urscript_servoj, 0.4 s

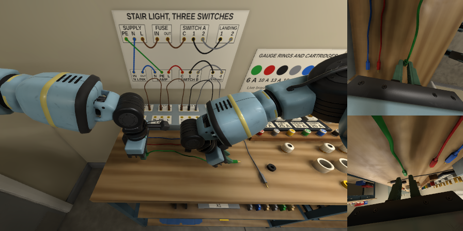R joints 132 13 -126 108 94 -102 -3, 427 -206 41, 1 -73 -68, 100 2 -1, 19. L joints 136 30 -114 116 100 -70 -8, 426 110 65, 0 0 -100, -100 -1 0, 12. Torso joints 411. Base. Head 0 42. Camera 195 0 463, 74 0 -67, 0 -100 0
servoj([2.3096, 0.2323, -2.2047, 1.8854, 1.6457, -1.7778, -0.0549]) # right
rq_move(210) # right
servoj([2.3686, 0.5165, -1.9895, 2.0256, 1.7397, -1.2293, -0.1452]) # left
rq_move(226) # left
set_torso([0.411])
set_base([0.000, 0.000, 0.0000])
set_head([0.0014, 0.7317])

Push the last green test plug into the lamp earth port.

servoj([2.2595, 0.2706, -2.2726, 1.8903, 1.5685, -1.7215, -0.0586]) # right
servoj([2.3502, 0.5128, -1.9999, 2.0198, 1.7293, -1.2184, -0.1464]) # left
rq_move(254) # left
set_torso([0.416])
set_head([0.0002, 0.7316])
